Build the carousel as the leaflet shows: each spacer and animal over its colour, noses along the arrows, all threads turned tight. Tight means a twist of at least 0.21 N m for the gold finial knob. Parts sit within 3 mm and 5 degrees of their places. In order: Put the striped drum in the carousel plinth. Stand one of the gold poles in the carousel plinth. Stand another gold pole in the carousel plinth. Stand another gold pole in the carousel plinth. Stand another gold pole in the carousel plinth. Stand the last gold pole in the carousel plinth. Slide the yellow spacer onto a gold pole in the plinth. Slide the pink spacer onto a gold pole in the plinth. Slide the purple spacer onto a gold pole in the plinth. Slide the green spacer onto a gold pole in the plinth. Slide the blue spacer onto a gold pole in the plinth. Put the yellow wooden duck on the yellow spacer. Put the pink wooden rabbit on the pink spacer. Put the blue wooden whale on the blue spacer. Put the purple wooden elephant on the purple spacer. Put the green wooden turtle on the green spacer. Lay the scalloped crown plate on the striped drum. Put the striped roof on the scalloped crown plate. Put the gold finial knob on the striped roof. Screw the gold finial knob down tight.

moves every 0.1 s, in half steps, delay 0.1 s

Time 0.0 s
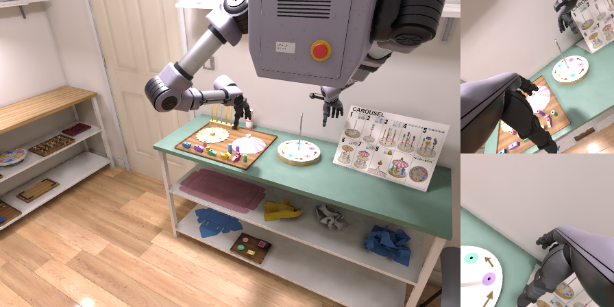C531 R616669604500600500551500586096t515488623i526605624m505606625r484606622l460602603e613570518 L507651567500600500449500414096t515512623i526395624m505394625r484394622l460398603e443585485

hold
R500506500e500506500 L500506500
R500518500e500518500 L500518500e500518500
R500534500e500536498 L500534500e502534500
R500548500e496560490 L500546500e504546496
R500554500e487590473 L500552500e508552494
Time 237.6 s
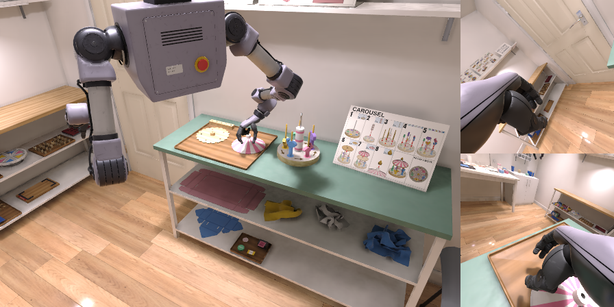C531 R514696605497595469400498505045t515517624i523577626m505577626r489540566l473538560e553607556 L337645547472593526534534412025t515473624i522433625m505433625r489460566l473463559e399626447

B567529434
B567529434
B566528434
B565528435
B565528435
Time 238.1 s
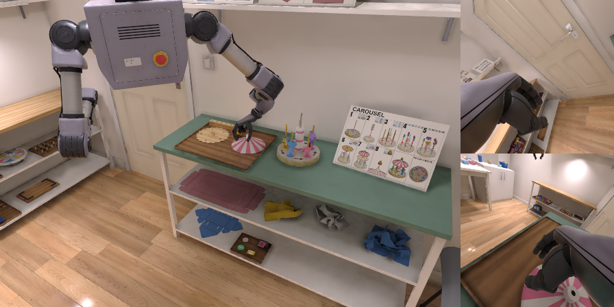C531 R508696612489595471405498530045t515517624i523577626m505577626r489540566l473538560e534607555 L322644601479593532511534407025t515473624i522433625m505433625r489460566l473463559e358626488

B563528437
B560526441
B557525443
B555524445
B551523449
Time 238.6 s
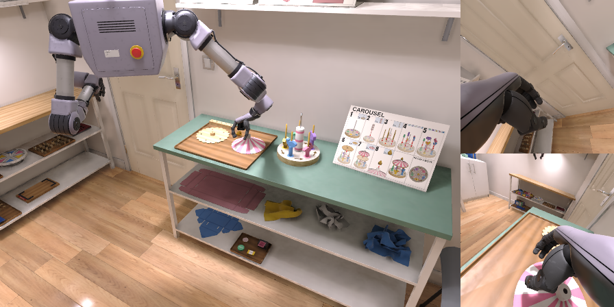C531 R505696619483595474414498551045t515517624i523577626m505577626r489540566l473538560e516607558 L321645651487593536489534407025t515473624i522433625m505433625r489460566l473463559e330626533

B547521453
B543519457
B539518461
B535516465
B530515469
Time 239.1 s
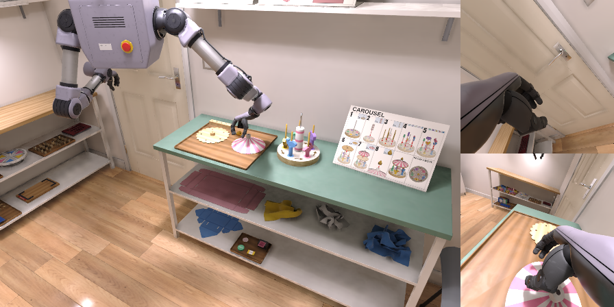C531 R504696625478595478425498566045t515517624i523577626m505577626r489540566l473538560e504607563 L329644689494593537473534410025t515473624i522433625m505433625r489460566l473463559e316626572

B525512474
B521510479
B516508484
B511506489
B505503494
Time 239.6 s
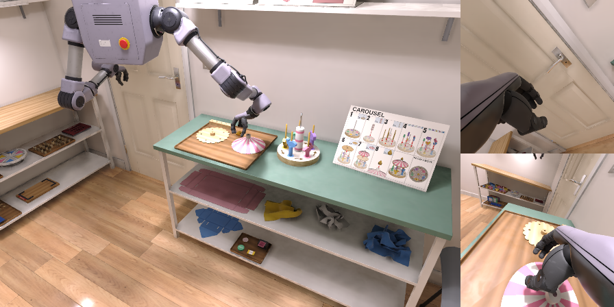C531 R503696628476595480431498572045t515517624i523577626m505577626r489540566l473538560e498607566 L335644709498593538464534413025t515473624i522433625m505433625r489460566l473463559e311626593

hold
hold
hold
hold
hold
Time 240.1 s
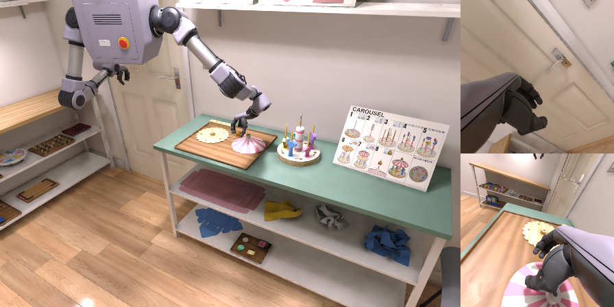C531 R503696628476595480432498573045t515517624i523577626m505577626r489540566l473538560e497607566 L336644710498593538463534414025t515473624i522433625m505433625r489460566l473463559e311626595

R488506512500510500500
R475512527500522498500
R458514544500534498500
R448512556502544498500
R435512565502552496500
